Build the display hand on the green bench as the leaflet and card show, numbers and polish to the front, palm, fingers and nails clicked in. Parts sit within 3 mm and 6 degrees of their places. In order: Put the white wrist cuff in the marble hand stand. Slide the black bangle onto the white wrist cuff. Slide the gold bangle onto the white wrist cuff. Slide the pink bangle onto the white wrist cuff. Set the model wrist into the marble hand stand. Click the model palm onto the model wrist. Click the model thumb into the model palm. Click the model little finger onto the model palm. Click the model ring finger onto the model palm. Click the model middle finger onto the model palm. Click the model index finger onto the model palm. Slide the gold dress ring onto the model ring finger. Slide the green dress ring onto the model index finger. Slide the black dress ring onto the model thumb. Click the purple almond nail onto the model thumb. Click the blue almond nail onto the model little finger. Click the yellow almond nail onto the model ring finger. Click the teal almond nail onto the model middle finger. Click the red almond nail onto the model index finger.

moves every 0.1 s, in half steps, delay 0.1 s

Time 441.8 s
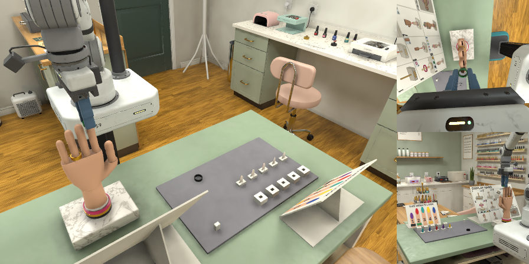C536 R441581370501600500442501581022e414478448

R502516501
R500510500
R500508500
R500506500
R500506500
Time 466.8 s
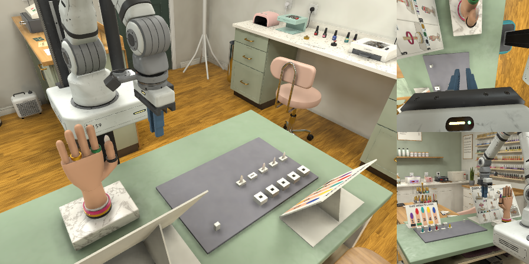C536 R480599387499600500442500581014e433483440

R601550536
R601550536
R601548536
R602548534500502497500
R602550534
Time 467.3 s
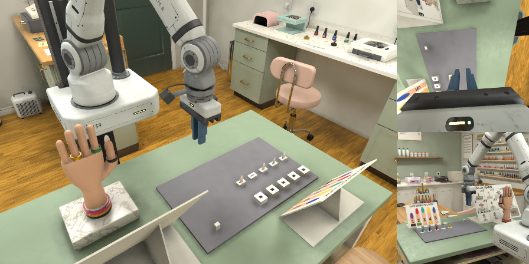C536 R506612397499600500442500581014e452492436

R602550534
R602550534
R602550534
R602550534
R602550534
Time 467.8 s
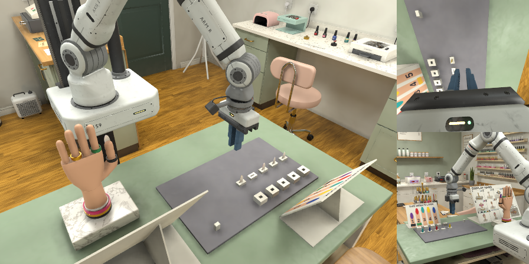C536 R532625406500600500442500582014e472505436

R602550534
R599550534
R596548532
R577538526
R555526518
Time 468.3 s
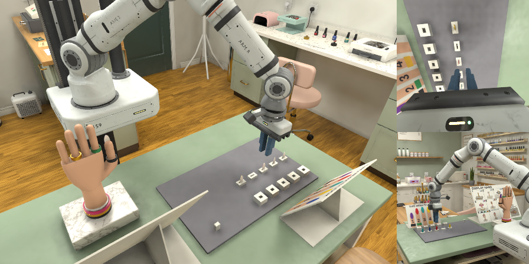C536 R558637414500600500442500582014e489523439

R528512508
R510504503
hold
hold
hold
R498518499
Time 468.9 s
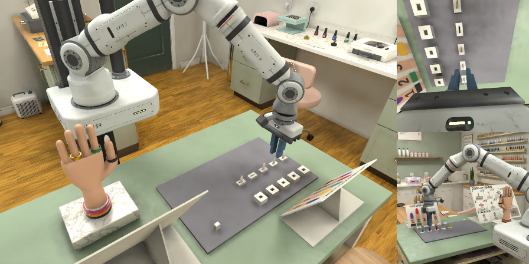C536 R563639416500600500442500582014e491527439

R498532499
R498534499
R500520500
hold
hold
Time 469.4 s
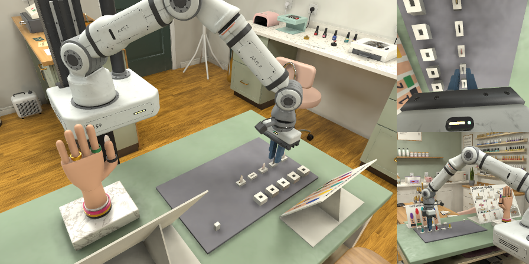C536 R563645416500600500442500582014e493530439

hold
R500500500500500500486
hold
hold
hold
hold
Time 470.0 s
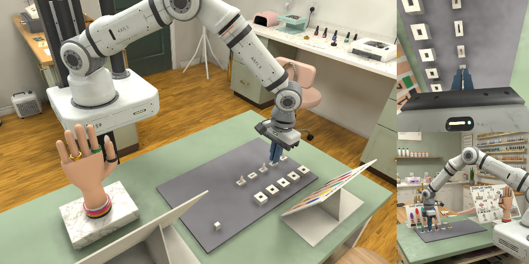C536 R563646416500600500442500582001e493530439

hold
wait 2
R500484500
R500468500
R496448499
R485434496
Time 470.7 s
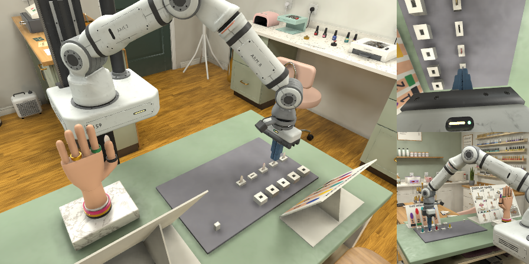C536 R563641416500600500442500582001e491527439

R471416488
R453404481
R438404477
R430412472
R421420470
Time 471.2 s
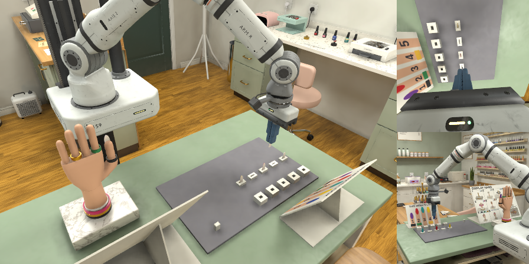C536 R552619412501600500442501582001e477508439

R416424466
R412430465
R409436465
R406440462
R405440461
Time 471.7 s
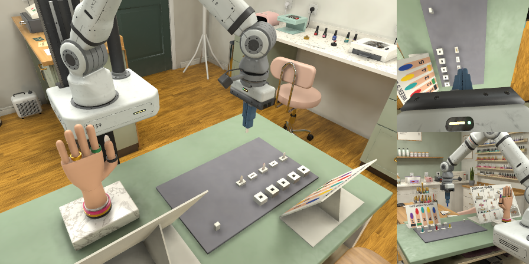C536 R530601403501600500442501582001e457493440

R403442463
R403444463
R405444461
R405444461
R405444461
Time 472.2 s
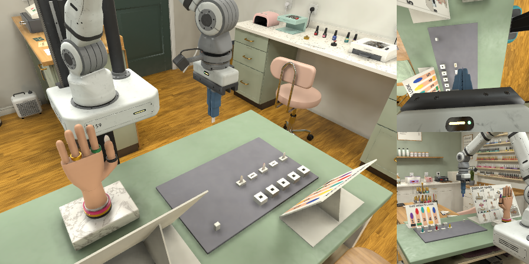C536 R508588394501600500442501582001e441485442

R405444461
R405446461
R403448460
R400452460
R399456459
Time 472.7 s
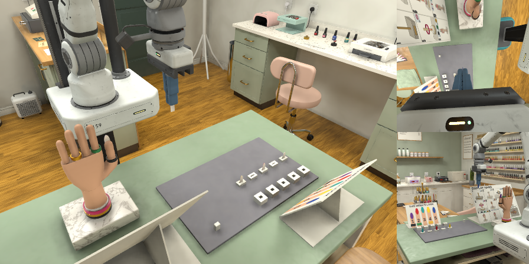C536 R480573383501600500442501582001e422478449

R397464457
R397472457
R401482459
R409490462
R428496471
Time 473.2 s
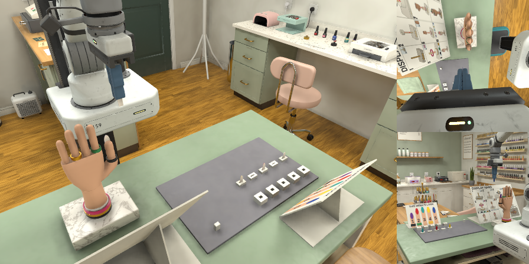C536 R457565374501600500442501582001e415477452

R444498476
R440504475
R424512469
R415532465
R422548468
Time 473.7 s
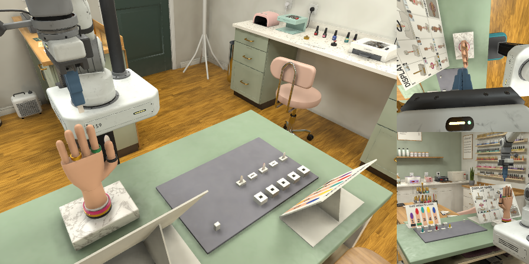C536 R436567366501600499442501582001e412477449

R449556480
R477550491
R494532498
R500512500
hold
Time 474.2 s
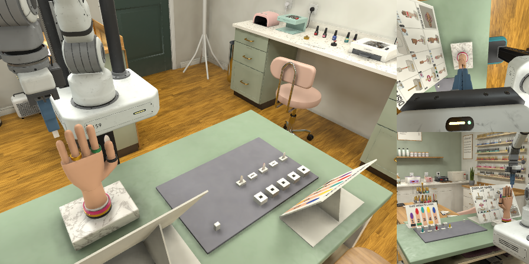C536 R427578362501600500442501582001e412478444

hold
hold
hold
R500508500
R501516498
R501520498
